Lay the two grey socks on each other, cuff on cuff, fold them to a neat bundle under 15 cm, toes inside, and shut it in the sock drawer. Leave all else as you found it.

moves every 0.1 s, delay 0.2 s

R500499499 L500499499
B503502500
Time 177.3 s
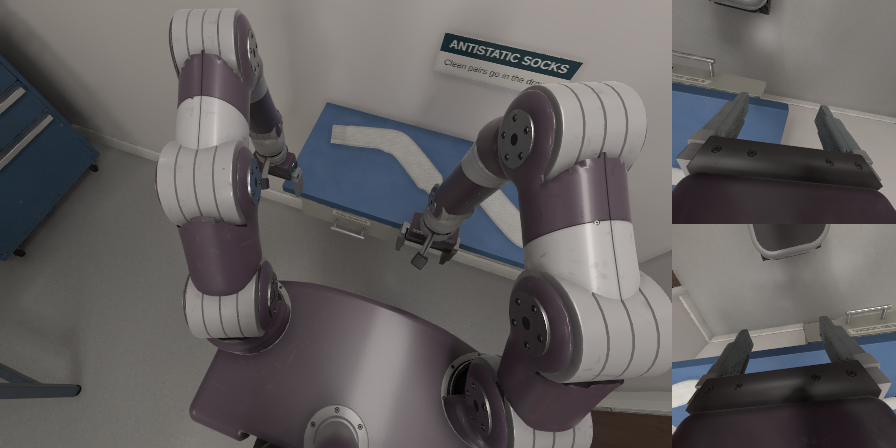C563 R551683323500600500406500533094e553560300 L465687371500600500406500533094e466567339

B512507499
B524514499
B536520498
B545525498
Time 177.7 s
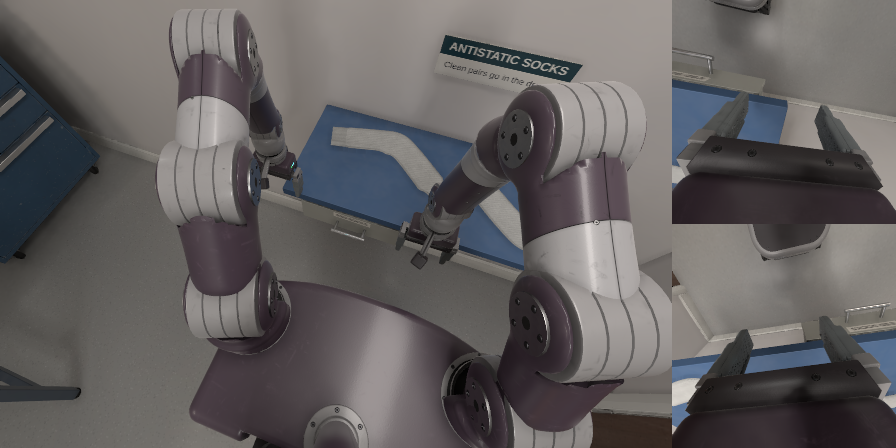C563 R551682324500600501406500533094e553560301 L465686372500600501406500533094e465567340

B552530498
B555532498
L500499499 B556532497
B553530497
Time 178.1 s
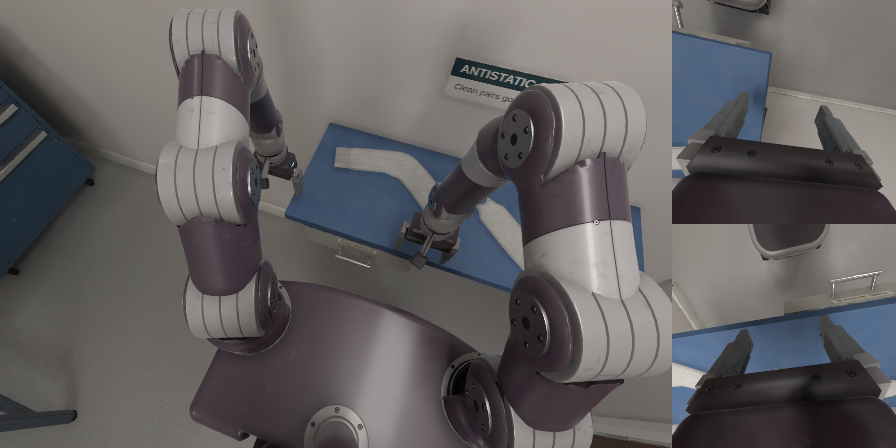C563 R551683323500600500406500533094e553560300 L465687371500600500406500533094e465567340

B548528498
B540523498
R501499497 B530517499
B518510499
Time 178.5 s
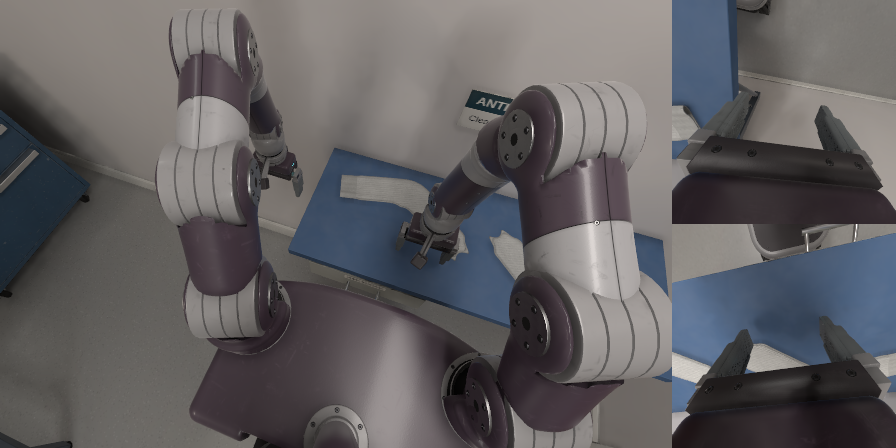C563 R551683322500600500406500533094e553560299 L465687370500600500406500533094e466567338

hold
hold
hold
hold
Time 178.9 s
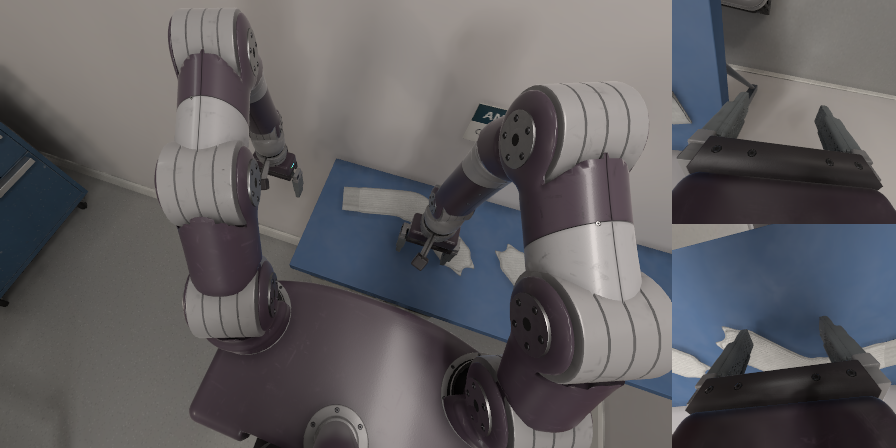C563 R552683321500600500406500533094e553559298 L465687370500600500406500533094e466567338

hold
hold
hold
hold
